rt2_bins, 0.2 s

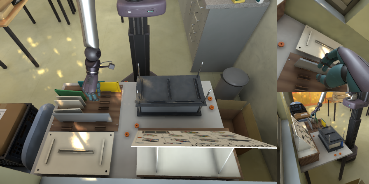R 580 -207 200, -1 1 -100, 97 -25 -1, 13, tips 15 33 125, 24 61 126, 6 60 126, -10 40 66, -21 39 59. Base. Camera 1056 71 917, -57 -6 -82, -3 100 -6

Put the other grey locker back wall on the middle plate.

0 143 99 117 129 129 148 221 128 128 128 128 128 128 128 128 128 128 128 128 128 128 128 128 128 128
